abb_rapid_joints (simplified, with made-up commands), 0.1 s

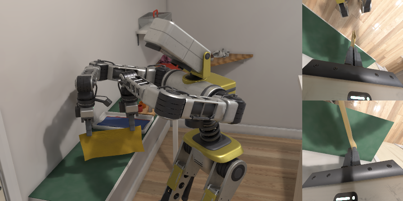R joints 102 31 -87 90 -82 98 -98, 476 -127 192, 3 -2 -100, 39 92 0, 2. L joints 110 5 -89 102 110 -89 73, 317 -59 192, 0 0 -100, 39 92 0, 2. Torso joints 385. Base. Camera 908 1049 856, -48 -78 -40, -84 54 -4
T_ROB_R: MoveAbsJ [101.7,31.2,-87.4,90.0,-81.9,98.4,-97.5], v10, fine, tool0;
T_ROB_R: g_MoveTo 1.9;
T_ROB_L: MoveAbsJ [109.7,5.2,-88.9,101.7,109.9,-88.8,73.4], v10, fine, tool0;
T_ROB_L: g_MoveTo 2.0;
Set_torso [385.4];
Set_base [0.0,0.0,0.0];

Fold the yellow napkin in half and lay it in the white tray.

T_ROB_R: MoveAbsJ [101.7,31.3,-87.4,90.0,-81.9,98.4,-97.6], v20, fine, tool0;
T_ROB_R: g_MoveTo 3.9;
T_ROB_L: MoveAbsJ [109.7,5.1,-88.9,101.6,109.9,-88.9,73.4], v10, fine, tool0;
T_ROB_L: g_MoveTo 3.9;
Set_base [0.0,0.0,-0.7];
